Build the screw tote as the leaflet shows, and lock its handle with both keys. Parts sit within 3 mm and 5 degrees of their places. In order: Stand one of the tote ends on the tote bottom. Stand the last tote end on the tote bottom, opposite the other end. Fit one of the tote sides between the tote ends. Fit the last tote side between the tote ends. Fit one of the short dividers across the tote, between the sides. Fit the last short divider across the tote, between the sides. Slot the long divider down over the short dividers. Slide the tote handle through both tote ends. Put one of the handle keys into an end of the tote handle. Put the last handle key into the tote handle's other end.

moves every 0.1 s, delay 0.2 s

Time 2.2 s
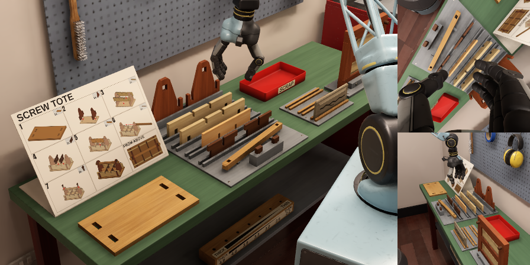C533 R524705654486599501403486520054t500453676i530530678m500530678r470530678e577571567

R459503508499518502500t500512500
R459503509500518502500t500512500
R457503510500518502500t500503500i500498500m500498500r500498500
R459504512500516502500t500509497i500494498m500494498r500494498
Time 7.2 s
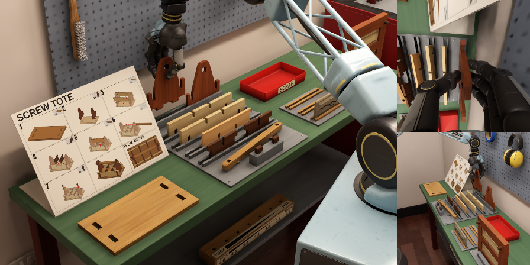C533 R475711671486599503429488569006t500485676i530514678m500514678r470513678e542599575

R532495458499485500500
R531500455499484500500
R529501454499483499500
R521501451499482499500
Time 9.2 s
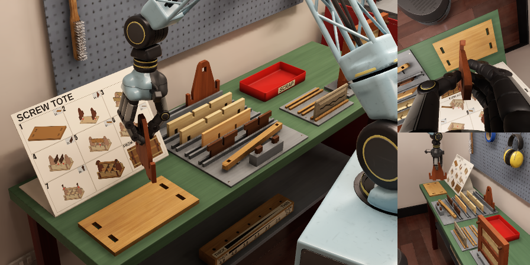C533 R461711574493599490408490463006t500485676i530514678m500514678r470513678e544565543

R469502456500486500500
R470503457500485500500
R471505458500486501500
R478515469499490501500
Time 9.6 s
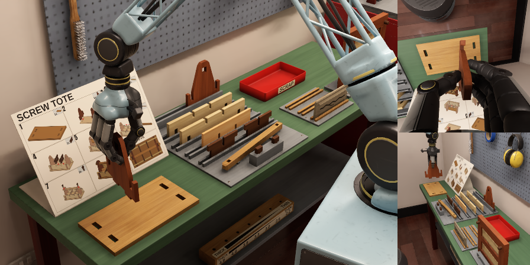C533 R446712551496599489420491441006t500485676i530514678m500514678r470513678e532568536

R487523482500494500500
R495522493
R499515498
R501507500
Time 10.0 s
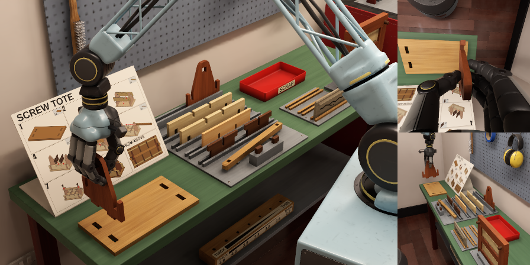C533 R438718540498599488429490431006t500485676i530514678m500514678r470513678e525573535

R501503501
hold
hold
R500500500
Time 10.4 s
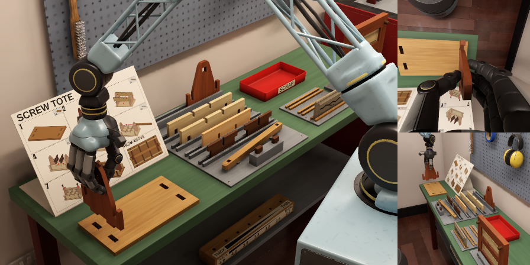C533 R438723539498599489429490430006t500485676i530514678m500514678r470513678e523575536

R500500500
hold
hold
R500506500499499500500
R500513500499499501500
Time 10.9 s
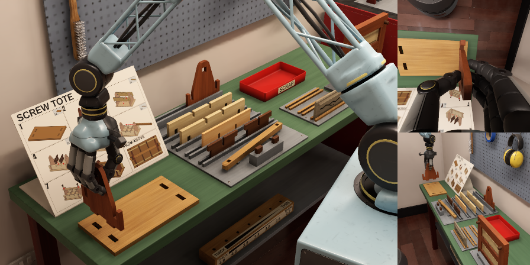C533 R438723539498599489429490430006t500485676i530514678m500514678r470513678e523575536

R500516500
R501515500499500501500
R501513500
R501512500
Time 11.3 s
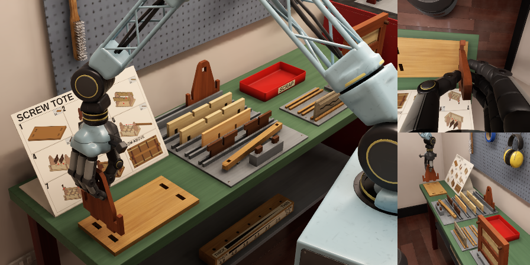C533 R438728539497599487430489430006t500485676i530514678m500514678r470513678e521579538

R500509500
R500507500
R500506500
R500506500
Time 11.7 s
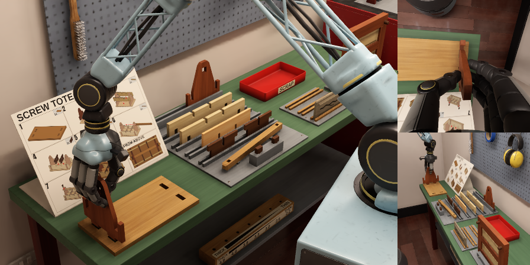C533 R438733539497599487430488430006t500485676i530514678m500514678r470513678e520581539

R500506499
R500506499
hold
R500501500
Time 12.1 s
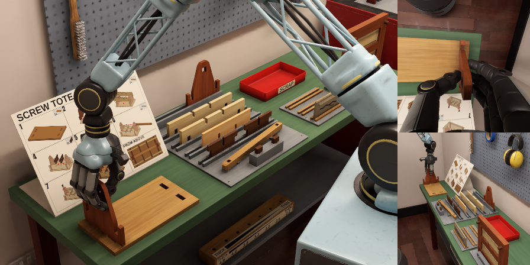C533 R438736539497599487430488430006t500485676i530514678m500514678r470513678e518582540

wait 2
Rt500513495i500493498m500493498r500493498
R500500500t500501500i500499500m500499500r500499500
Rt500499500i500501500m500501500r500501500
hold
R500500500t500500499i500501499m500501499r500501499
Rt500499500m500501500r500501500
R500498500t500495500i500505500m500505500r500505500
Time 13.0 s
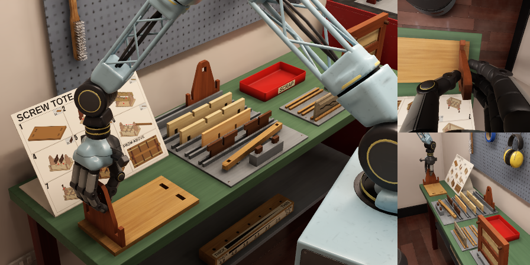C533 R438737539496599487430488430010t500482676i530516678m500516678r470515678e518583540

R500495500t500491499i500508500m500508500r500508500
R500487500m500507500
R500478500t500495500i500504500m500504500
R501466500
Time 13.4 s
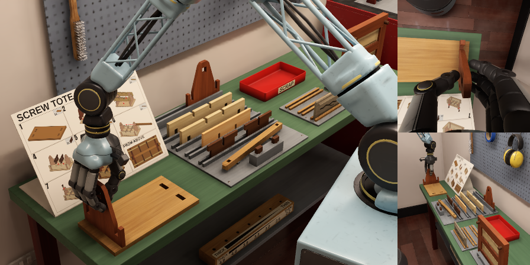C533 R438734539496599487430488430023t500476675i530522678m500522678r470522678e519581539

R503458504
R512463517501504500500
R521475530501509500500t500501500
R527486539501512500500
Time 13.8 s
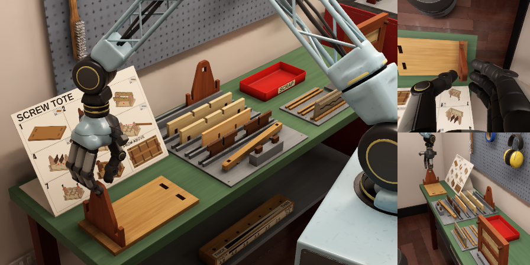C533 R440718542496599488428489431026t500474676i530524678m500523678r470524678e527572537

R530493543501513500500
R531497544502513500500
R531497544502513500500
R530497544502513500500
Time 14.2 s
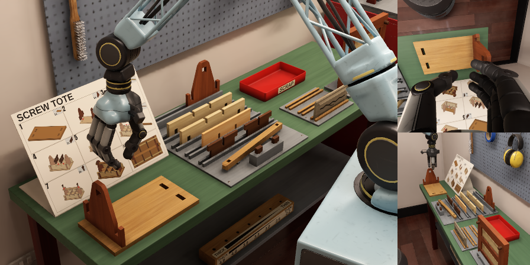C533 R451714558493599490418489444026t500474676i530524678m500523678r470524678e535567539

R530496544502513500500
R531497544502513500500
R531497543502513500500
R531497544502513501500
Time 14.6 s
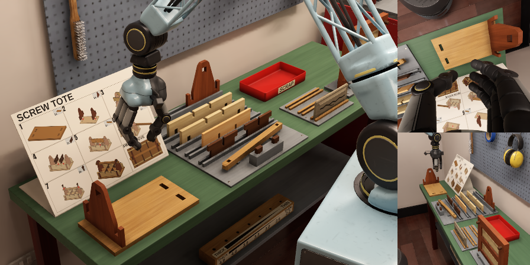C533 R466713580491599495407490464026t500474676i530524678m500523678r470524678e545564543

R530497544503513501500
R530496544503513500500
R530496543502513500500
R530497543502513500500
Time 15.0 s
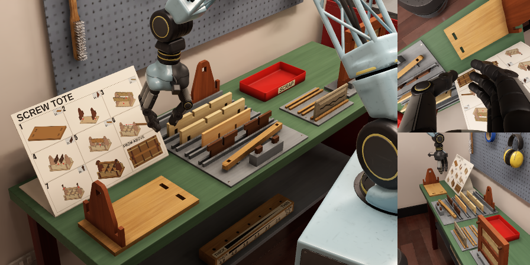C533 R477712597490599500403490480026t500474676i530524678m500523678r470524678e551563546

R530497545502513500500
R528497545503514500500
R527497546503514501500
R525497546503514501500
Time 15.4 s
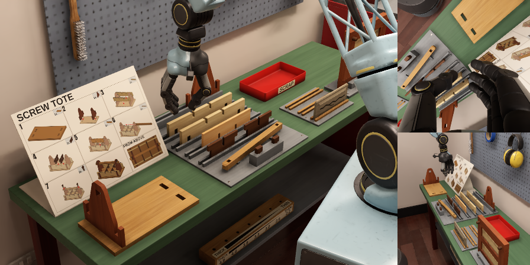C533 R492710619490599505401490503026t500474676i530524678m500523678r470524678e557564551

R524498547502514500500
R522498548502514500500
R521498549503515501500
R520499549503516501500
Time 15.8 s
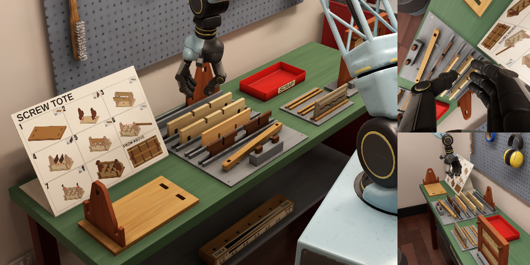C533 R501709637490599509403489521026t500474676i530524678m500523678r470524678e558567556

R518498550503515500500
R516499550503515500500
R515499551503516501500
R514499551503516501500
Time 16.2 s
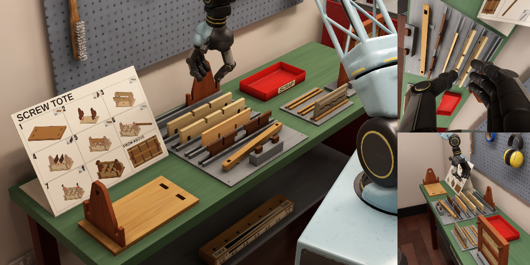C533 R510708662493599515412487545026t500474676i530524678m500523678r470524678e558576565

R512499551503515500500
R506502551503513500500
R498504549503511501500
R489507545503508501500
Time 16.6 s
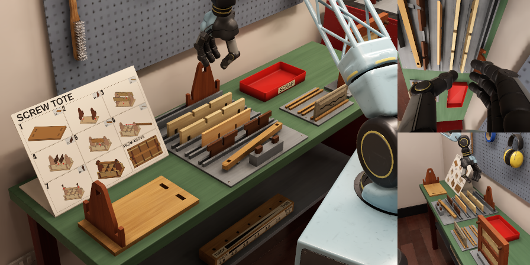C533 R515708685496598519424484563026t500475676i530524678m500523678r470524678e555589575

R483509540502505500500
R478510532
R477509526501501500500
R483506518
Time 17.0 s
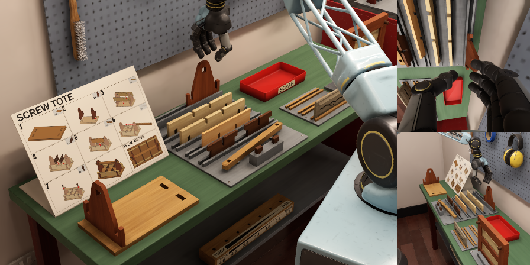C533 R510711701497598521430483570026t500475676i530524678m500523678r470524678e551604583

R490504510
R495501504
hold
hold
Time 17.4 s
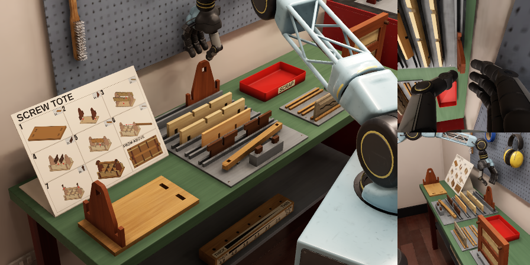C533 R504714708498598521431483570026t500475676i530524678m500523678r470524678e548621588

hold
R500500500
R499501501
hold
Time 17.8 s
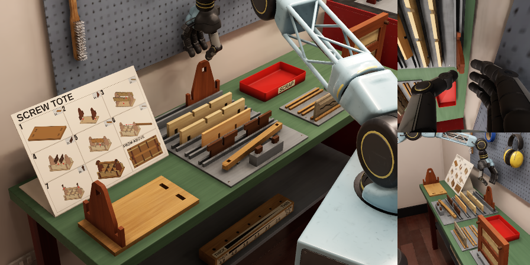C533 R504713708497598522431483570026t500475676i530524678m500523678r470524678e548621588

hold
hold
R500499500
hold
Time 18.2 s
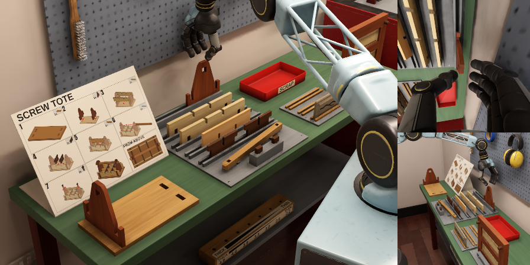C533 R503714708497598522431483570026t500475676i530524678m500523678r470524678e548622588

R500504500
R500512500
R499521500
R499529500499500499500
R499532499498500498500
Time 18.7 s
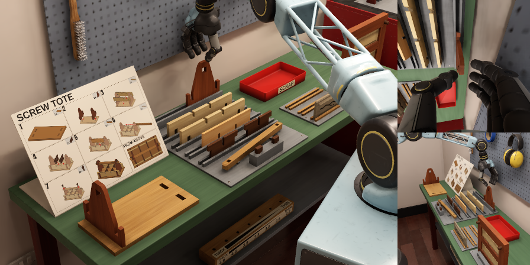C533 R503716708497598522431483570026t500475676i530524678m500523678r470524678e547623589

R499530500498500498500
R500524500498500498500t500503500i500497500m500497500r500497500
R500519500498500498500t500505500i500496500m500495500r500495500
R499512500499500498500i500496500
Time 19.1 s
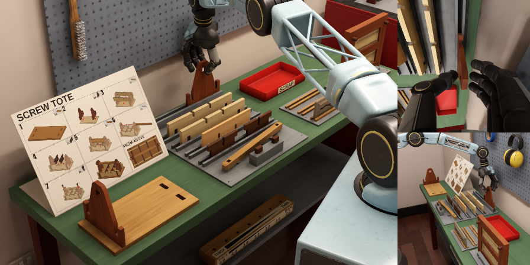C533 R503729708499598519430486570026t500475676i530524678m500523678r470524678e546634591

R500505500t500505500i500496500m500495500r500495500
R500500500t500505500i500496500m500495500r500495500
Rt500505500i500496500m500495500r500495500
Rt500505500i500496500m500495500r500495500
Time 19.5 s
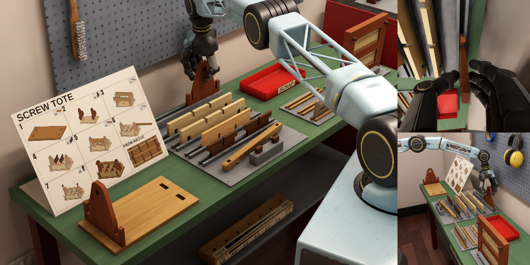C533 R503735708502598517430489570016t500479676i530519678m500519678r470519678e545642592

Rt500499500i500496500m500495500r500495500
Rt500499500i500496500m500500499r500500499
Ri500495500m500500499r500501499
Ri500495500
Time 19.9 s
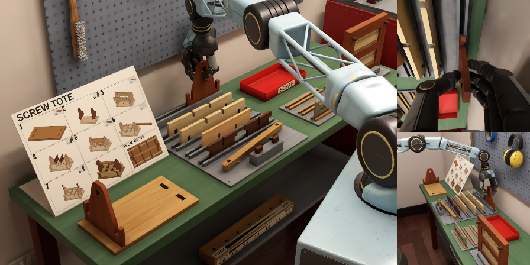C533 R503735708502598517430489570009t500481676i530515678m500514679r470514679e545642592

Rt500506498i500498499m500496499r500496499
Rt500516494i500494497m500491498r500491498
R500495500t500524488i500490494m500487495r500486495
R500485500t500525487i500488494m500487495r500486495
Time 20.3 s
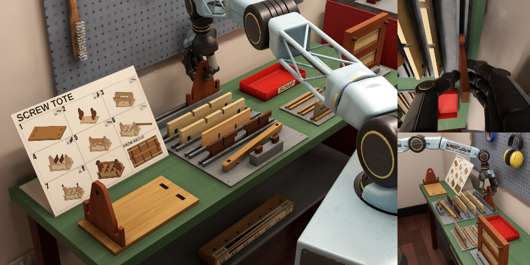C533 R503735708502598517430489571009t500481676i530513678m500513678r470514678e545642592

R501474499t500525488i500487495m500487495
R501465498
R504460495
R509457491
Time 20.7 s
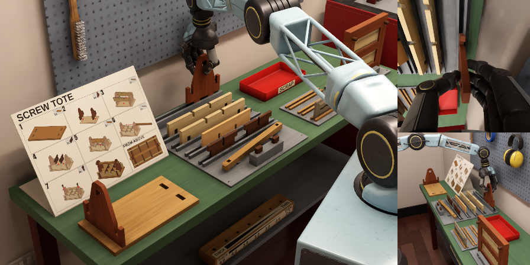C533 R503725708502598518430489570006t500483675i530512678m500513678r470513678e546635591

R513461484500499500500
R515471478499496500500
R514480473499494499500
R515487469500493499500
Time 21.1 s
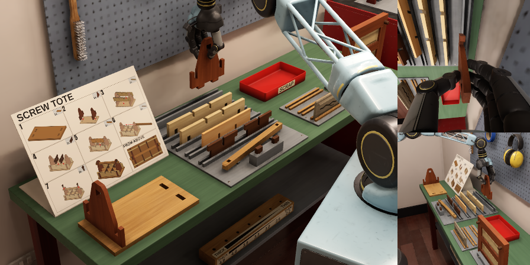C533 R507710703501598518429488569006t500483675i530512678m500512678r470513678e547619587

R515493463500490500500
R516498458499488500500
R518500454499486500500
R517500450499485500500
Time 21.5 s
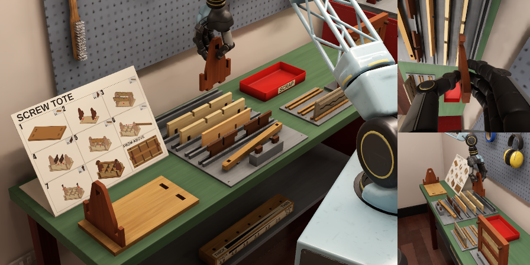C533 R514706689499598518420488559006t500483675i530512678m500512678r470513678e552596578

R514499447499484499500
R508501447499483499500
R501502448499483500500
R496502449499482500500
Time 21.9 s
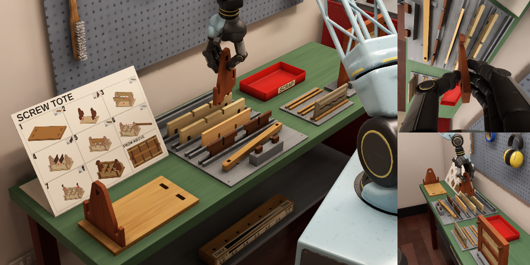C533 R520706667496598518408489539006t500483675i530512678m500512678r470513678e560576567

R490502450499482499500
R484503452499482499500
R479504455499482500500
R477504457499482500500
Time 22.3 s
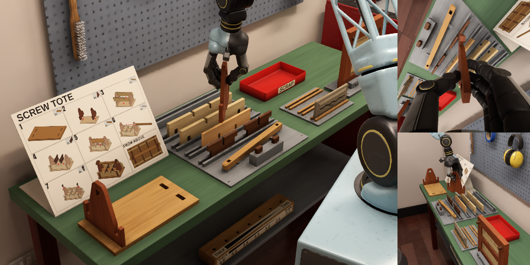C533 R516708642491598516401490509006t500483675i530512678m500512678r470513678e566563555

R475504457499482500500
R473503456499481500500
R474503456499481500500
R474504457499482500500t500523489m500486494r500486494
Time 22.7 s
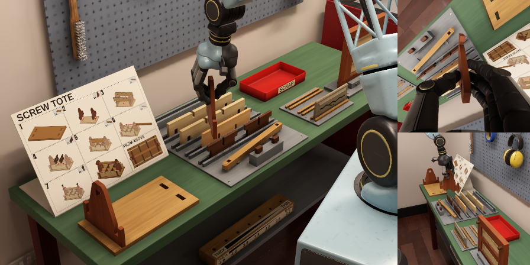C533 R506710623487598513402490481006t500483675i530512678m500512678r470513678e566560550

R474504458499482500500
R474503457499482500500
R474503457499482500500
R474504457500482500500
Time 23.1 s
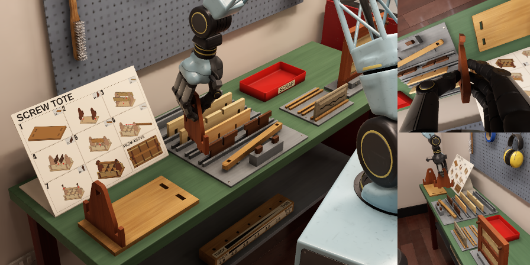C533 R494711603485598508411490455006t500483675i530512678m500512678r470513678e564558546

R474506458500482500500
R476509461499484500500
R484517473499489500500
R492524486500494500500
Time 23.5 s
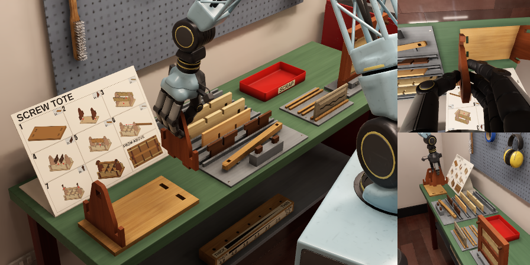C533 R484713587483599505425490435006t500483675i530512678m500512678r470513678e561558544

R497521495500497500500
R499513499
R500505500
R501502500
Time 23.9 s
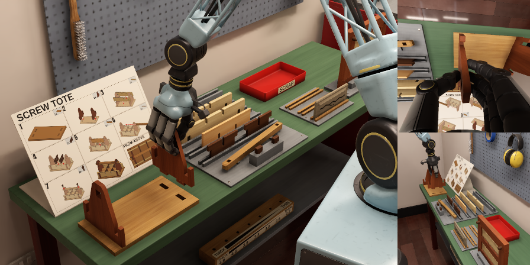C533 R481722581484599503431490429006t500483675i530512678m500512678r470513678e555562547

hold
hold
hold
hold
R500500500
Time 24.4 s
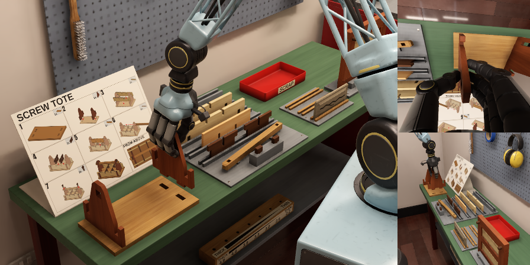C533 R481723581483599503431490429006t500483675i530512678m500512678r470513678e554563548

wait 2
R500500500500500501500
R500507500
R500514500499501502500
R499517500
R499516500
